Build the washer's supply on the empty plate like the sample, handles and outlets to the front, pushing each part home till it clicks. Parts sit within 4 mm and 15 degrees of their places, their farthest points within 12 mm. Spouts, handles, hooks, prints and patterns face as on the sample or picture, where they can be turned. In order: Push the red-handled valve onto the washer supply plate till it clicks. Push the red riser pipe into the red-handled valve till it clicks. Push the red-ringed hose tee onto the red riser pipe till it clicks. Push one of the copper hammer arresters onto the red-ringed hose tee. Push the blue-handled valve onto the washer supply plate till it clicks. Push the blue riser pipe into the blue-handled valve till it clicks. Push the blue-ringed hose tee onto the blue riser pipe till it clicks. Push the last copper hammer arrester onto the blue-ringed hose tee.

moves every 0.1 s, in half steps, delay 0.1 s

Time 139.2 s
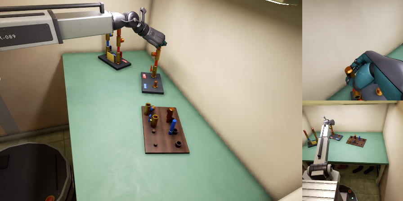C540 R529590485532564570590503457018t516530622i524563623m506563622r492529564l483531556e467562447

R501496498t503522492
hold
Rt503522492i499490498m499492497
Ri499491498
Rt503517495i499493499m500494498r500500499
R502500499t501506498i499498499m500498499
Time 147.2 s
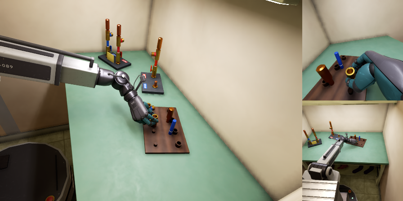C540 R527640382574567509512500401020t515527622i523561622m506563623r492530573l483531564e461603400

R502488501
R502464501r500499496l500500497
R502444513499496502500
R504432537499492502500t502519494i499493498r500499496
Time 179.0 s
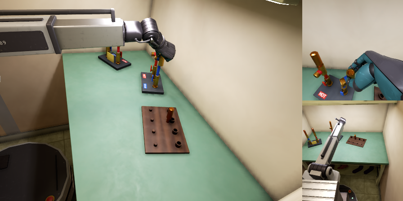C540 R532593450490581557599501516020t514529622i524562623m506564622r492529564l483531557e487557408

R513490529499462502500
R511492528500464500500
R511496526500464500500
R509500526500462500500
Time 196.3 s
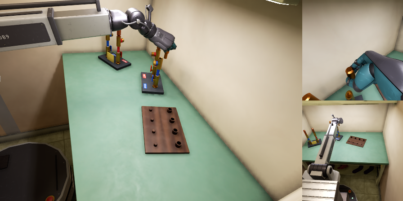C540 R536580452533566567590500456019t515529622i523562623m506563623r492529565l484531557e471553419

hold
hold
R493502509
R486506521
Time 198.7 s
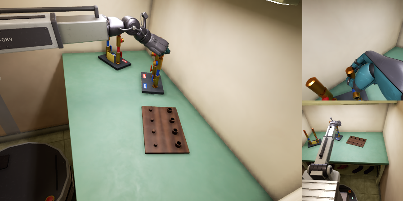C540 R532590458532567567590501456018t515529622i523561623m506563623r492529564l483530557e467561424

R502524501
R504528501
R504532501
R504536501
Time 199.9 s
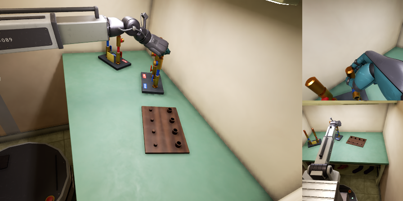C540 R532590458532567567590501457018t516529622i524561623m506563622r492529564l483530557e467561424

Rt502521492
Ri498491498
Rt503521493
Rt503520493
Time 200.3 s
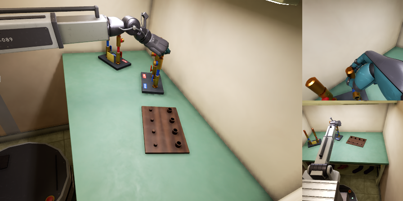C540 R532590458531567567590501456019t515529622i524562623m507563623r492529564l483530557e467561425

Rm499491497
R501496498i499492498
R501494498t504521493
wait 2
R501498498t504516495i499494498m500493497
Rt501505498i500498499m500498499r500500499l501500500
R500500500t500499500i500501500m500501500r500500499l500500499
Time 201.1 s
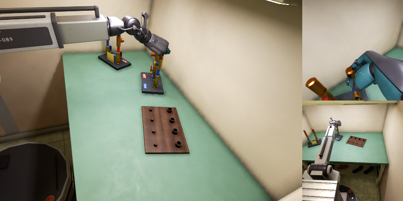C540 R532590458531567567590501456019t515528622i523561623m506563623r492529564l483530557e467561424

R500502500r499500500l500500501
R501500498i500501500m500501500r499500500l500500501
Rt500499500m500501500r500500501
Rt500497500i500503500m500503500r501500500
Rt500494499i500508500m500507499r500500503l501500504
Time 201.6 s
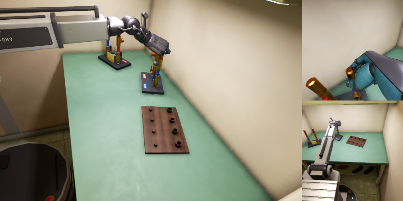C540 R532589458532567567590501456023t514526622i523563623m506565623r491528565l482530557e467561424

Rt501493500i500511500m500509500r500501505l500500505
Rt501491500i500512500m500511500r500501505l500501509
Rt500491500i500511500m500511500l500501508
Rt500493500i500509500m500509500r500501503l500501503
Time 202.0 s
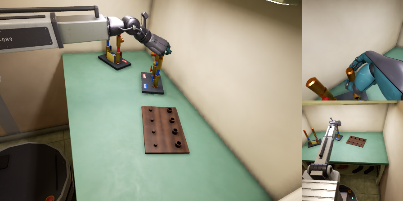C540 R532589458532567567590501456040t515519622i523574623m506574623r492529570l482530562e467561424

Ri500505500r499501503l500501502
R502496501t500499500r499501503l500501502
R502476501r499501503
R500454494r500501503l500501502
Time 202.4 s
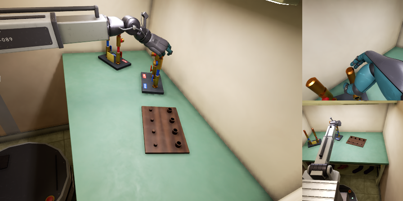C540 R532589458532567567590501456055t515512622i523582623m506583623r491530574l482532566e467560425

R488444469l500501502
R476444445r500500502
R466456424l501500503
R461466412
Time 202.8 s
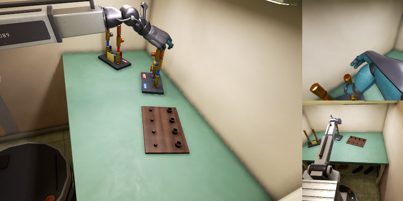C540 R529578452532567567590501456055t515513622i523582623m506583623r491531577l481533568e464551419

R461476412l500500501
R464484417l500500501
R469492433
R480500455
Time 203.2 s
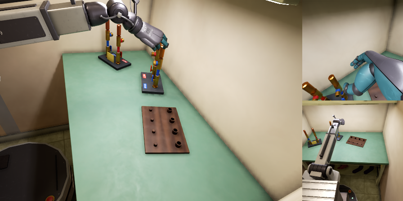C540 R520572433532567567590501456055t515513622i523582623m506583623r491531578l482532570e455547402

R490502476
R500502492
hold
hold
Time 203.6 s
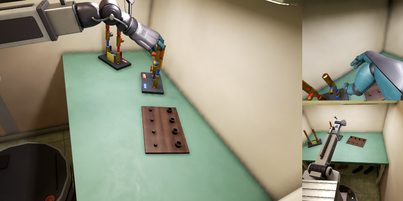C540 R517572427532567567590501456055t515513622i523582623m506583623r491531578l482532570e452547397

hold
hold
hold
hold
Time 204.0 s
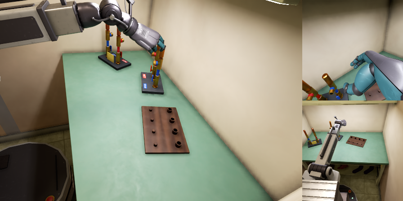C540 R517572427532567567590501456055t515513622i523582623m506583623r491531578l482532570e452547397

hold
hold
hold
hold
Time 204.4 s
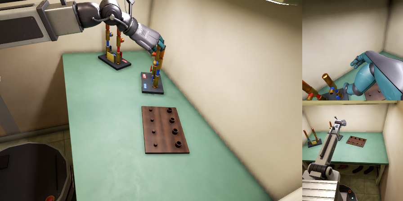C540 R517572427532567567590501456055t515513622i523582623m506583623r491531578l482532570e452547397

done
